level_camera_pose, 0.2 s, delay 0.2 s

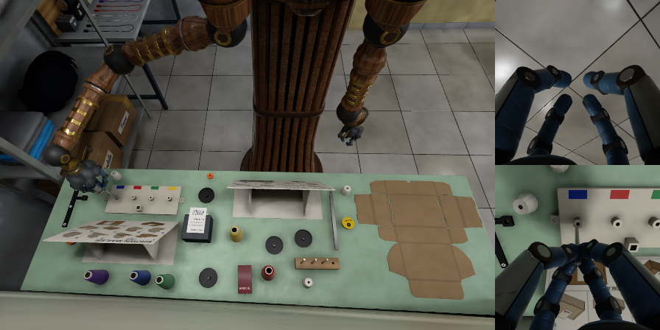R -712 1052 459, 0 100 0, 67 0 -74, 1, tips 0 -9 179, 10 0 179, 0 11 179, -10 0 179. L 609 1550 988, 0 100 0, -100 0 6, 30, tips 0 24 178, 25 0 179, 0 -25 179, -25 0 179. Base. Camera 1975, -4 89 46, 100 5 0
R322763365500600500567500426001t500500500i500500500m500500500r500500500 L652887497500600500400500506030t500500500i500500500m500500500r500500500 B500500500

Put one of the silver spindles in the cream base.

R323768365500600500567500426000t500523484i465502473m501463471r533501475 Lt500501500
